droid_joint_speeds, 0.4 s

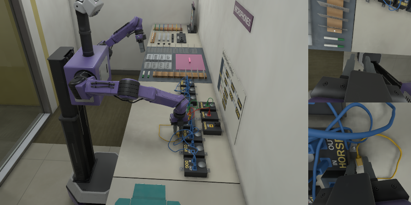R joints 107 26 44 78 -42 -67 133, 577 -183 24, -1 5 -100, -98 -20 0, 23. L joints 132 117 83 119 -18 -148 67, 311 490 263, 20 -22 -96, -6 -98 21, 28. Torso joints 725. Base. Camera 505 -1312 951, -5 84 -54, 100 6 0

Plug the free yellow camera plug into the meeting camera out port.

[0.00, 0.00, 0.00, 0.00, 0.00, 0.01, -0.02, 0.75, 0.00, 0.00, 0.00, 0.00, 0.00, 0.00, 0.00, 0.70, 0.000, 0.000, 0.000, 0.000]
